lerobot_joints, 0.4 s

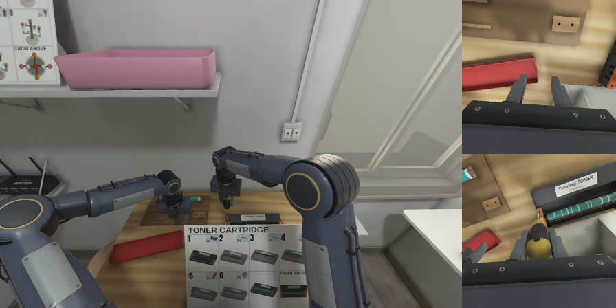R joints -36 45 -9 79 -12 66 48, 492 16 209, 0 0 -100, -22 -97 0, 32. L joints 38 47 58 103 -64 72 -134, 464 213 127, 0 0 -100, 1 -100 0, 42. Torso joints 535. Base. Camera 61 1 765, 81 0 -59, 0 -100 0
{"right_j1.pos": -36.3, "right_j2.pos": 45.4, "right_j3.pos": -9.1, "right_j4.pos": 78.9, "right_j5.pos": -12.3, "right_j6.pos": 66.4, "right_j7.pos": 48.2, "right_grip.pos": 29, "left_j1.pos": 38.4, "left_j2.pos": 47.2, "left_j3.pos": 58.2, "left_j4.pos": 102.7, "left_j5.pos": -63.6, "left_j6.pos": 71.6, "left_j7.pos": -133.9, "left_grip.pos": 38, "t1.pos": 535.0, "forward.pos": 0.0, "left.pos": 0.0, "turn_left.pos": 0.0}

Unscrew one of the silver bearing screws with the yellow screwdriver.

{"right_j1.pos": -28.6, "right_j2.pos": 44.9, "right_j3.pos": 3.1, "right_j4.pos": 79.5, "right_j5.pos": -21.2, "right_j6.pos": 67.5, "right_j7.pos": 0.8, "right_grip.pos": 0, "left_j1.pos": 38.4, "left_j2.pos": 47.1, "left_j3.pos": 58.2, "left_j4.pos": 102.7, "left_j5.pos": -63.5, "left_j6.pos": 71.6, "left_j7.pos": -133.9, "left_grip.pos": 38, "t1.pos": 534.8, "forward.pos": 0.0, "left.pos": 0.0, "turn_left.pos": 0.0}
